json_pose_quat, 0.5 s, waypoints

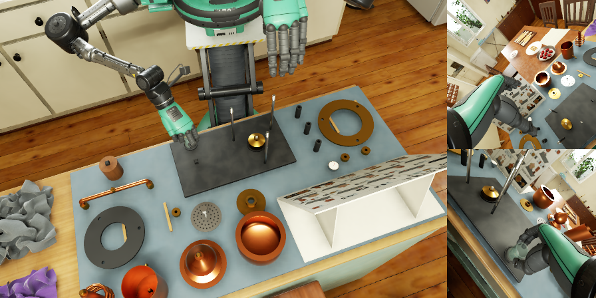R 419 -157 67, 2 1 -100, 83 55 2, 29, tips 15 25 124, 24 69 125, 6 68 125, -10 42 56, -22 42 51. L 494 69 460, 0 0 -100, -100 0 0, 96, tips 15 12 123, 21 -106 124, 4 -106 125, -13 -107 122, -28 -104 102. Base. Camera 997 -41 929, -52 -1 -85, 9 99 -7
{"right": {"position": [0.419, -0.157, 0.067], "rotation": [0.004, 0.472, 0.881, 0.010], "gripper": 0.029, "thumb": [0.015, 0.025, 0.124], "index": [0.024, 0.069, 0.125], "middle": [0.006, 0.068, 0.125], "ring": [-0.010, 0.042, 0.056], "little": [-0.022, 0.042, 0.051]}, "left": {"position": [0.494, 0.069, 0.460], "rotation": [0.002, 0.707, -0.707, 0.000], "gripper": 0.096, "thumb": [0.015, 0.012, 0.123], "index": [0.021, -0.106, 0.124], "middle": [0.004, -0.106, 0.125], "ring": [-0.013, -0.107, 0.122], "little": [-0.028, -0.104, 0.102]}, "base": [0.000, 0.000, 0.000]}

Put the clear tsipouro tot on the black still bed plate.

{"right": {"position": [0.419, -0.157, 0.059], "rotation": [0.005, 0.472, 0.881, 0.011], "gripper": 0.031, "thumb": [0.015, 0.024, 0.124], "index": [0.023, 0.071, 0.125], "middle": [0.006, 0.070, 0.125]}, "left": {"position": [0.494, 0.070, 0.460]}}
